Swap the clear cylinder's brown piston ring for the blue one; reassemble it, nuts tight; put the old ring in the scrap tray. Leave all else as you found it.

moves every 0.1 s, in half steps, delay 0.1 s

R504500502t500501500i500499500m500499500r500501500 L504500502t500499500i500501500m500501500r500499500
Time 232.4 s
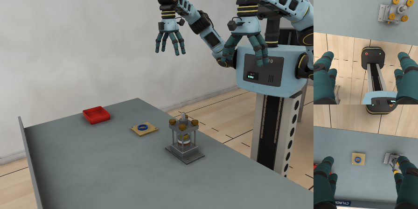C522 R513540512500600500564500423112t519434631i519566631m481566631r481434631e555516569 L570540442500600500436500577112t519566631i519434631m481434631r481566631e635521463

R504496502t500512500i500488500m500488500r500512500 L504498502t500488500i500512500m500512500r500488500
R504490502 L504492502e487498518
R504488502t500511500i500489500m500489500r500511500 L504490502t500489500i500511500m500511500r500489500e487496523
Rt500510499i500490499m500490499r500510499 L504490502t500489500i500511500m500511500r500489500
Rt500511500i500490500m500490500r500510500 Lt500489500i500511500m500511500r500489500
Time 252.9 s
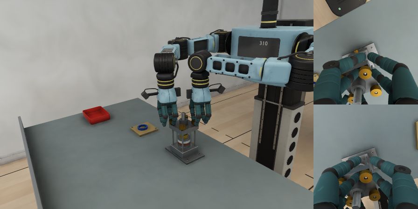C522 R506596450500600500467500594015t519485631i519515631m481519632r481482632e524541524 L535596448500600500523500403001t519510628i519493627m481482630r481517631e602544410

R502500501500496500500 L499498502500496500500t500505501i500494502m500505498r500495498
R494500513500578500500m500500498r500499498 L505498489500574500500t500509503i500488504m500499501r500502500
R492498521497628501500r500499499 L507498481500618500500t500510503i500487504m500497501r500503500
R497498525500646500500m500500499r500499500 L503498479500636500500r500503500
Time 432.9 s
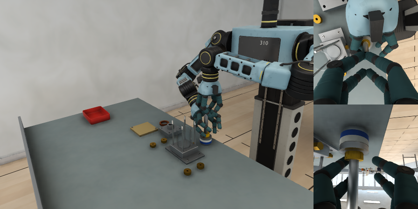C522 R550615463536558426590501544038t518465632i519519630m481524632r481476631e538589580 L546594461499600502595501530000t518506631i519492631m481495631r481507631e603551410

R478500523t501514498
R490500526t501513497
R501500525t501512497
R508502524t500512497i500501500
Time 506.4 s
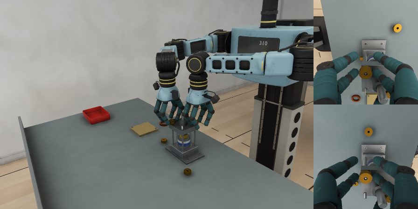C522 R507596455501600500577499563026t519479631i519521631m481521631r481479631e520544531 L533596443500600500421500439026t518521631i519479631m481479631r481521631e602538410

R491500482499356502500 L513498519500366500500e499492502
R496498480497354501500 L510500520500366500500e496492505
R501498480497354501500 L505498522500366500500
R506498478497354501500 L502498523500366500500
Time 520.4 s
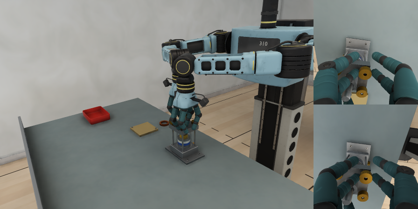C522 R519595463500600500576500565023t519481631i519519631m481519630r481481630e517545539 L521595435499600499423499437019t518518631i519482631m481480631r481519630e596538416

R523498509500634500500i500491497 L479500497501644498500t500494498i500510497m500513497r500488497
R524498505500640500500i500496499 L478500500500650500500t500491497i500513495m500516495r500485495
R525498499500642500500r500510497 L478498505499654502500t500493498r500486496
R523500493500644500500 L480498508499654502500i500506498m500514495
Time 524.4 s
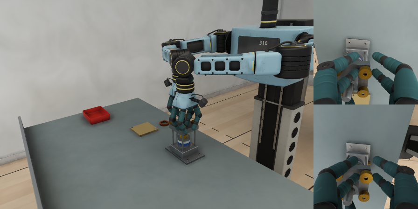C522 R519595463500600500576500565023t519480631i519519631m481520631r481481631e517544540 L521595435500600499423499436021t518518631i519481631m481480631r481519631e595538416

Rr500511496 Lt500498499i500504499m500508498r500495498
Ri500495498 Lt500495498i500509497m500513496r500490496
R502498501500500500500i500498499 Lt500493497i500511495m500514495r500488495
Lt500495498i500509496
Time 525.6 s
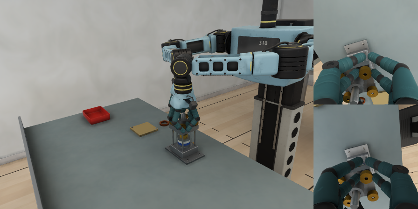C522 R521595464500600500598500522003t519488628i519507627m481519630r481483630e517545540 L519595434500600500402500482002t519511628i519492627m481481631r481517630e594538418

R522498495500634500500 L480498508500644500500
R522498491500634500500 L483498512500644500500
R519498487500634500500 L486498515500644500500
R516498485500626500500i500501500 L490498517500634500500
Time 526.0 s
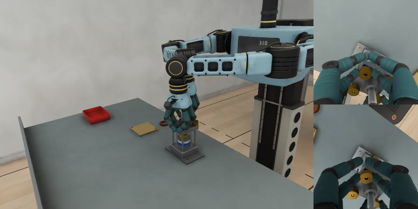C522 R525595464500600500586500449003t519488628i519507627m481519630r481483630e517546539 L515596435501600500419501559002t519511628i519492627m481482631r481517630e591539423

R508498493498556499500t500498501i500503502m500491498r500507498 L498498508499560502500t500502501i500497501m500509497r500492497
R498498504498472499500t500495502i500509503m500497499r500501499 L507496495501470503500t500506502i500492503m500503499r500498499
R490498511500404500500t500492503i500513504m500502501r500497501 L514496485501398503500t500509503i500487504m500498500r500503500
R485498513500372500500t500493502i500512503r500496500 L519498484502364501500t500508502m500497500r500503500
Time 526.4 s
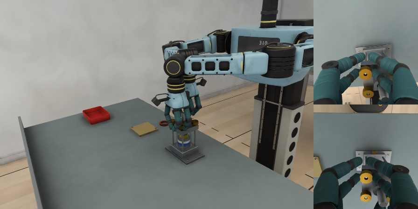C522 R526595462500600500559500420007t519486629i519509628m481519631r481482631e518547538 L514595436500600499451501587006t519513629i519490627m481482631r481518631e590539424

R481498511500360500500m500502500r500496501 L522498486500352500500r500503500
R480500508500358500500m500501500 L526498492500348500500
R480500504499356502500r500499500 L528498498500346500500r500501500
R480500499499356502500 L527498504500346500500r500500501
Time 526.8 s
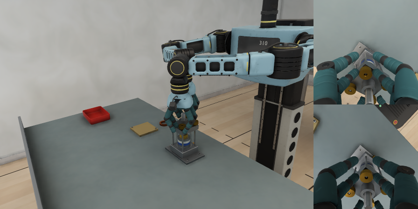C522 R523595464501600500598499481025t519479631i519520631m481521631r481479631e517546540 L517595434500600500404500526024t519520631i519480631m481479631r481521631e592539420

R480498495499356502500r500501500 L525500508500346500500r500499500
R484498492500366500500t500504500i500496500m500495500r500505500 L522500510500356500500t500496500i500504500m500504500r500496500
R493498497500438500500t500505500 L511500505500434500500r500495500
R505500503500526500500i500495500m500495500r500505500 L499498497501528498500t500496500m500504500r500495500
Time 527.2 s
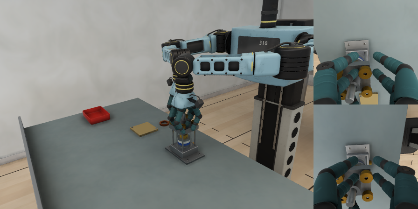C522 R519595463500600500581500558025t519480631i519521631m481521631r481479631e517545540 L520595435500600499417499444024t519520631i519480631m481479631r481521631e595538417

R516500508499596502500t500501499i500498499m500496498r500503499 L487498494501602498500t500499499m500503499r500498499
R520500510500628500500t500503498i500494497m500491496r500508497 L481500493501636498500t500497498i500505498m500508497r500494497
R523500507500638500500t500505497i500490496m500487495r500512495 L479500499500648500500t500494497i500510496m500512495r500489495
R523498502500642500500t500505498 L479498501500652500500m500513496
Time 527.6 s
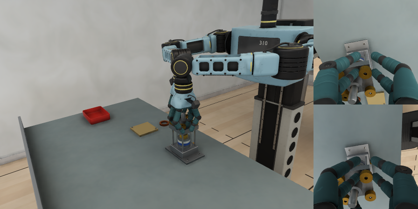C522 R521595464500600500595500531016t519484630i519516630m481519631r481482631e517545540 L519595434500600500404500473016t519516630i519484630m481480631r481518631e594539418

R524498496500644500500 L480498506499654502500m500512496
R524498492500644500500 L481498511499654502500t500499500
R521498488500644500500i500499500 L486498515500654500500i500501500
R518498486500634500500 L490498517500644500500
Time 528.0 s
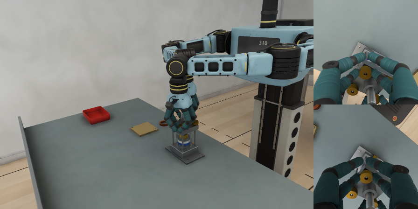C522 R524595464500600500588500453003t519489628i519507627m481519631r481483630e517547540 L515595435500600500417500556002t519511628i519493627m481482631r481517630e591539422

R508498493500562500500t500498501i500503501m500490497r500508497 L497498507500566500500t500502501i500497501m500508497r500492498
R498498504500474500500t500494502i500509503m500497499r500502499 L504498495499472502500t500506502i500491503m500502499r500498499
R490498511500406500500t500491503i500513504m500502500r500497500 L513498486499398502500t500509503i500487504m500498501r500502501
R485498513500372500500t500492502i500512503r500496500 L519498484499364502500t500508502m500497501r500503501
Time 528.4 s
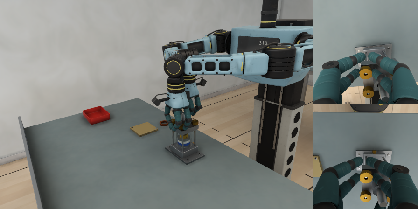C522 R526595462500600500560500420006t519487629i519509628m481519631r481482631e518547538 L514595436500600499451501587006t519513629i519490628m481482630r481518630e590539424

R483498512500362500500m500502500r500496501 L521498488502352501500m500497501
R482498509500358500500 L524498492502348501500i500496501r500502500
R480498504500358500500r500499500 L528498498502346501500r500501500
R480498499500356500500 L528498502500346500500e516492481
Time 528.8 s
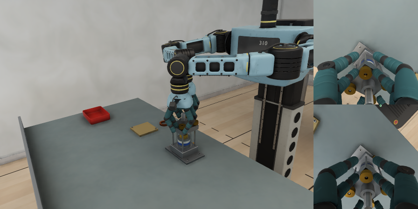C522 R523595464500600500598500482025t519479631i519521631m481521631r481479631e517546540 L516595434500600500403500526024t519521631i519480631m481479631r481521631e592539420

R480500495500356500500 L525500508500346500500r500499500
R484500492500366500500t500505500i500496500m500495500r500505500 L523500511500356500500t500495500i500505500m500505500r500495500
R493500497500438500500 L513500506501434498500
R505498504499526502500i500496500e499494502 L499498497501528498500t500499499i500502499m500503499r500498499
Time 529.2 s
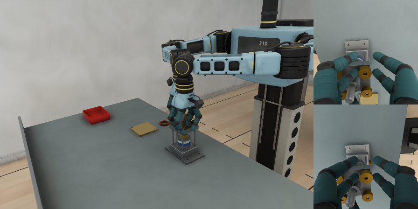C522 R520595463501600500582499558025t519480631i519521631m481521631r481479631e517546540 L520595435499600499417499444024t519520631i519480631m481479632r481521631e595538417

R516498508499594502500t500501499m500497499r500502499 L488498492501602498500t500498499i500505498m500507498r500495498
R521498508500628500500t500503498i500494498m500493497r500507497 L481500493500636500500t500496498i500509496m500512495r500490496
R522500504500640500500t500506497i500490496m500488495r500512495 L479500499500648500500t500493498i500511496m500514495r500488496
R524498500500642500500i500490496m500487495 L478498500500652500500t500495498
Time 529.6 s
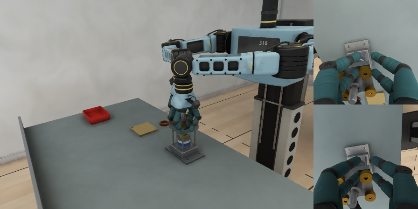C522 R521595464500600500595500531016t519484630i519516631m481519631r481482631e517545540 L519595434500600500404500473014t519516630i519486630m481481631r481518631e594538418

R524498496500642500500 L479498508500654500500
R521498492500644500500i500497499r500511496 L481498511499654502500
R519498487500644500500 L484498515499654502500i500501500
R518498486500634500500 L490498517499644502500i500499500
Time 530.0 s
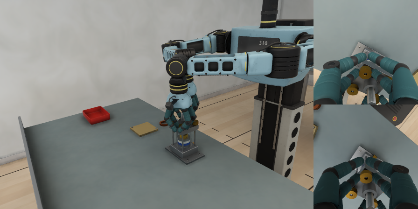C522 R524595464500600500588500453002t519490628i519507627m481519631r481483630e517546540 L515595435501600500417501556001t519511628i519494627m481482631r481518630e591539422

R508498493500562500500t500498501i500503501m500491497r500508497 L496498509500566500500t500502501i500497501m500509496r500491497
R498498504498476499500t500493502i500509503m500497499r500502499 L504498495500474500500t500506502i500491503m500502499r500497499
R490498511498406499500t500490503i500513504m500502500r500497501 L513498486500398500500t500509503i500487504m500497500r500502500
R485498513500372500500t500491502i500512503m500503500r500496501 L519498484499364502500t500508502i500488503m500497500r500503500
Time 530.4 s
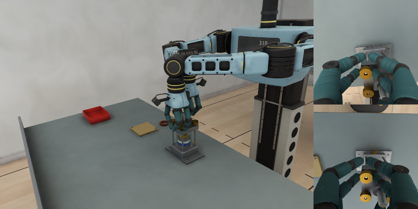C522 R526595462500600500560500420006t519488629i519509628m481519631r481482630e518547538 L514595436500600500451501587005t519513629i519491628m481482631r481518631e590539424

R483498512500360500500 L523500489499352502500i500492502m500497500r500503500
R482498509500358500500m500501500 L526500492500348500500
R480498504500358500500r500499500 L528498498502346501500r500501500
R480500499499358502500 L528498502502346501500
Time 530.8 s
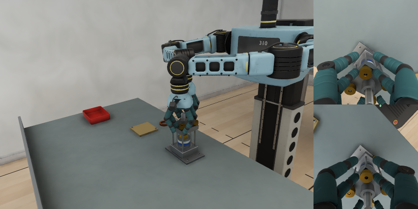C522 R523595464501600500598499482025t519479631i519520631m481522631r481479631e517546540 L517596434500600499404500526024t519521631i519480631m481479631r481521631e592539420

R481500493499356502500 L526498506500346500500r500499500
R484500492499366502500t500504500i500496500m500496500r500505500 L522500510500356500500t500496500i500504500m500504500r500496500
R493498497499436502500 L513500506500432500500m500505500
R505498504500520500500t500504500i500496500m500496500r500505500 L499498497500522500500t500496500i500504500r500496500
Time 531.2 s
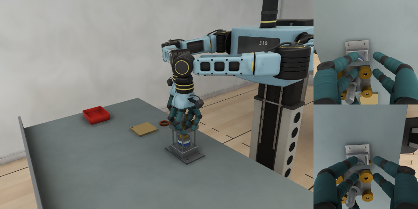C522 R520595463501600500582500558025t519479631i519521631m481521631r481479631e517545540 L520595435500600499417499444024t519520631i519480631m481479631r481521631e595538417

R514498509500588500500t500501500i500499500m500499500r500502500 L489498495501594498500t500499499i500502499m500502499
R518500509500620500500t500502499i500495498m500494498r500507497 L483500494501628498500t500497499i500506498m500507498r500494498
R522500506500632500500t500505498i500491496m500489496r500512495 L479500497500640500500t500494498i500510496m500512496r500489496
R523500502500634500500t500506498i500489496m500487495r500513495 L479500501500644500500t500494498i500510496m500513495r500488495
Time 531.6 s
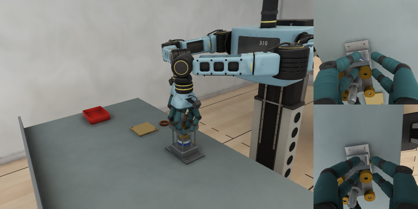C522 R521595464500600500594500534018t519483631i519517631m481520631r481482631e517545540 L519595434500600500405500470016t519516630i519484630m481480631r481518631e594539418

R523498498500636500500t500505498i500492497 L480498506499646502500r500489496
R523498493500636500500i500496499 L482498509499646502500i500503499
R520498490501636498500 L484498515499646502500
R518498486501630498500e505498485 L488498516500642500500
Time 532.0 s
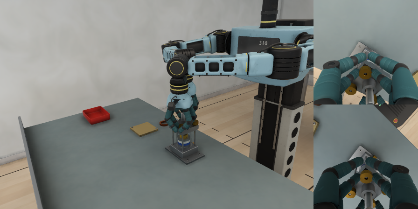C522 R524595464500600500591500459002t519489628i519507627m481519631r481483631e517547540 L515596435500600500413500549001t519511628i519493627m481482631r481517630e591539422

R512498488500596500500t500498501i500503501m500491497r500509497e504498487 L491498514500606500500t500502500i500497501m500509497r500492497
R508498493500556500500t500494502i500509503m500497499r500502499 Lt500507502i500491503m500503499r500498499
Rt500490503i500513504m500502500r500497500 L501498503t500510503i500486504m500498501r500503501
Ri500512503r500496500 Lm500497500
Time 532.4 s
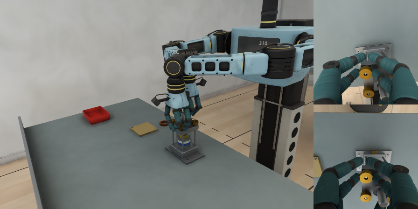C522 R526595462500600500553500415006t519487629i519509628m481519631r481482631e518547538 L513596437500600500460500591005t519513629i519491628m481481631r481518631e589540425

Ri500508502m500502500 Li500492502m500497500r500503500
Lm500498500r500502500
Lr500501500
hold
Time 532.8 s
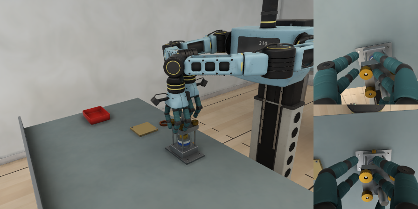C522 R526595462500600500550500414025t519479631i519521631m481521631r481479631e518547538 L513595437500600500462500593025t519521631i519480631m481478631r481522631e589540425

Lm500501500r500499500
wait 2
R497500507500456500500 L507498495500456500500
R492500512500414500500 L511498490500410500500
R489498515499382502500 L516498485500374500500
R485498513499370502500 L519500487500360500500
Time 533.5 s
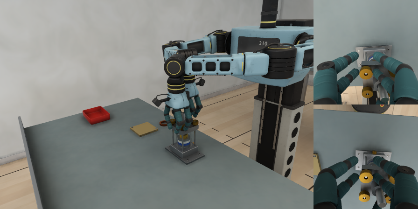C522 R526595462501600500566500425026t519479631i519521631m481521631r481478631e517546538 L514595436500600500445500583025t519521631i519479631m481479631r481521631e590539424

R484498510500366500500 L523500489500356500500
R481500507500366500500 L525500494500354500500
R479500501500366500500 L525498499500354500500
R481500498499366502500 L525498503500354500500e515490483
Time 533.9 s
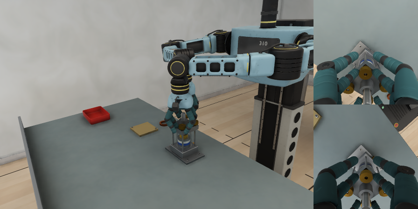C522 R523595464501600500599499490026t519479631i519521631m481522631r481478631e517546540 L517596434500600500402500518025t519521631i519479631m481479631r481521631e593539420

R481498493499364502500 L525498508500354500500e511488485
R486498493499378502500t500505500i500495500r500505500 L522498510500370500500t500495500i500505500r500495500e507494490
R495498497500452500500 L511498505500448500500t500497499i500504499m500505499r500495499
R507498503500536500500 L496500498500540500500t500493498i500510497m500510497r500490497
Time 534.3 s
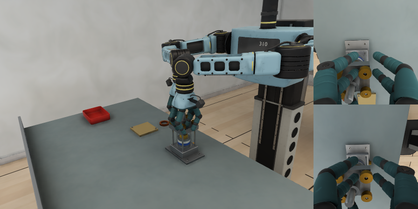C522 R519595463500600500580500560024t519480631i519520631m481522631r481479631e517545540 L521595435500600500419499441024t519520631i519480631m481479631r481520631e595538417

R518500509500600500500t500502499i500497499m500496499r500503499 L487500494501608498500t500492497i500513495m500515495r500487495
R523500509500630500500t500504498i500493497m500491498r500507497 L481500493498638499500i500511496
R523500507500640500500t500507497i500489495m500487496r500512495 L479498499498650499500
R523498502500642500500i500489496m500487496r500513496 L479498503500652500500
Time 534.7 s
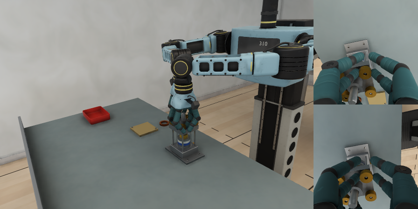C522 R521595464500600500596500529014t519485630i519515630m481520631r481482631e517545540 L519596434500600500403500475003t519511629i519492627m481481631r481517630e594538418

R523498498500644500500i500493498r500512496 L480498508500654500500i500501500
R523498493500644500500r500512496 L483498512500654500500
R521498488501644498500i500499500 L486498515500654500500
R518498486501628498500 L490498517500638500500
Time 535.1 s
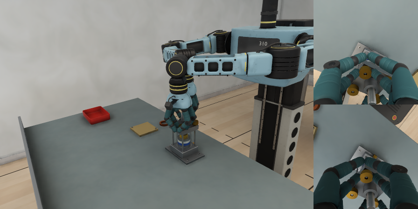C522 R524596463500600500587500451000t519490628i519505627m481520630r481483631e517546540 L515596435501600500418501558000t519510628i519494627m481482630r481517630e591539422

R509498495500554500500t500498501i500504501m500491497r500508497 L497498507499558502500t500503500i500496501m500509497r500492497
R500498504500466500500t500492502i500510503m500497499r500501499 L507498495499464502500t500507502i500490503m500502499r500498499
R490498511500402500500t500489503i500515504m500501501r500497501 L514498485501394503500t500510503i500486505m500498501r500503501
R485498513500372500500r500496500 L519498484502362501500t500509503i500488504m500497501r500503501
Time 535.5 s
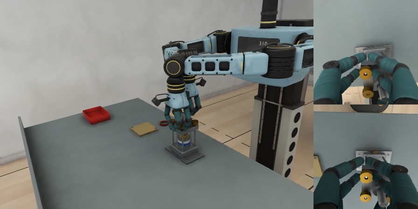C522 R526595462500600500561500421004t519488629i519508628m481519630r481482631e518547538 L514596436500600499450501587005t519512629i519491628m481482630r481518630e590539424

R481500511500360500500m500502501 L521498488502352501500t500505501i500492502m500497501r500503501
R480500508500358500500r500498500 L526500492500348500500
R480500504500356500500t500499500 L528500498500346500500m500499500r500501500
R480498499499356502500 L528500502500346500500r500500499
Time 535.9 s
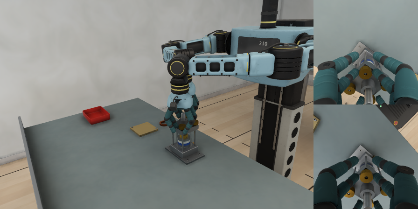C522 R523596464501600500599500484024t519480631i519520631m481522632r481479631e517546540 L517596434500600500403500524025t519521631i519480631m481479631r481521631e593539420

R481498493499356502500 L525498508500346500500
R484498492499372502500t500505500i500495500m500494500r500505500 L522498510500362500500t500496500i500505500m500506500r500494500
R495500497500448500500 L511498505500442500500r500495500
R506500505500534500500i500496500 L499498497501536498500t500496500
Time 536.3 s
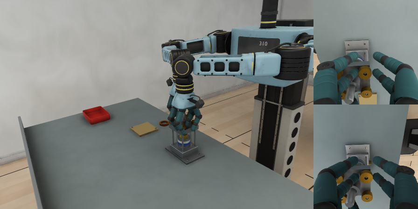C522 R519595463500600500581500559024t519480631i519520631m481521632r481479631e517545540 L520596435499600499418499443024t519520631i519480631m481479631r481521631e595539417

R516500508500598500500t500501499i500498499m500495498r500503499 L487500494501606498500t500499500i500503499m500504498r500498499
R521500508500628500500t500503498i500494497m500491496r500508497 L480500495501638498500t500497498i500506497m500509496r500493497
R522500504500640500500t500501500i500499500m500496499r500503500e500500500 L479500499500650500500t500494497i500511495m500514494r500488495
R524498500500642500500t500500501i500501501r500503500 L477498502500652500500
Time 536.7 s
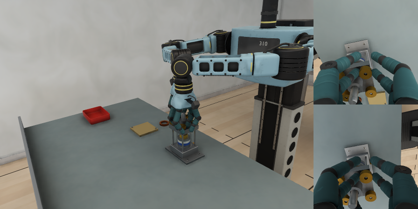C522 R521596464500600500596500529015t519484630i519515630m481519632r481482631e517546540 L519596434500600500403500475015t519516631i519485630m481481631r481518631e594539418

R524498496500644500500m500495499r500504500 L479498508499654502500
R522498491500644500500 L481498513499654502500t500499500i500502499
R519500487500644500500m500493498r500505499 L485498517499654502500
R516500485500630500500t500495500i500506500m500498498r500499499 L490498517500638500500
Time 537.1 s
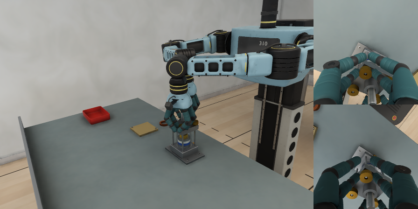C522 R524595464500600500587500451015t519484631i519516631m481519632r481482632e517546540 L515596435500600500418500558001t519511628i519494626m481482631r481518630e591539422

R507500495500554500500 L497498507500558500500t500502501i500496502m500509497r500492498
R497500505500466500500m500499498r500498499 L505498494500464500500t500507502i500490503m500502499r500498499
R489498513500400500500i500502500 L513498486500394500500t500509502i500486504m500497500r500503500
R486498515500370500500m500499499r500499500 L519498484499362502500t500508502r500503500
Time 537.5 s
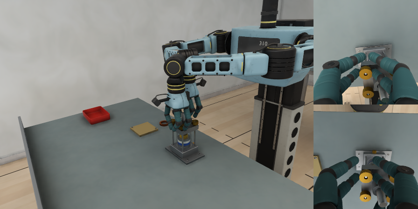C522 R526596462500600500561500421025t519480631i519521631m481520631r481481631e518546538 L514596436500600500450500587006t519513629i519491628m481482631r481518631e590540424

R483498512500362500500r500499500 L523498489499350502500m500497500
R482498509500358500500m500499500 L526498492500348500500i500496501
R480500504500358500500 L528498498500346500500e517494479
R479500499500356500500m500499500 L527498504500346500500e516494481
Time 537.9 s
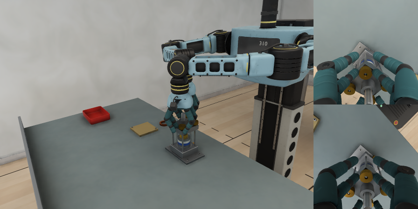C522 R523595464500600500599500484026t519479631i519521631m481521630r481480631e517546540 L517596434500600499403500524024t519521631i519480631m481479631r481521631e592539420

R481500493500356500500 L525500508500346500500e514490485
R484498492499372502500t500505500i500495500m500501500r500504500 L522500510502362501500t500495500i500504500m500505500r500496500e511494487
R495498497499448502500 L511500505500442500500e501500498
R506498505499534502500t500502500i500498500r500502500 L497498496500536500500i500505500r500496500
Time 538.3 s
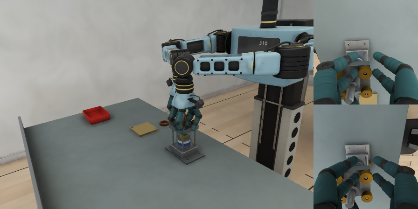C522 R519596463501600500581499559024t519480631i519520631m481521631r481480631e517545540 L520596435500600499418499443025t519520631i519479631m481479631r481521631e595538417

R516498508500598500500t500503499i500495499m500493499r500505499 L487498494501606498500t500499499i500502499m500503499
R521498508500628500500t500505497i500491496m500488497r500510496 L481498493501638498500t500497498i500506498m500508497r500494498
R522498504500640500500t500508497i500488495m500486496r500513495 L479500499500650500500t500494497i500510496m500513495r500489496
R523498502500642500500r500513495 L479500503500652500500t500494498m500513495r500488495
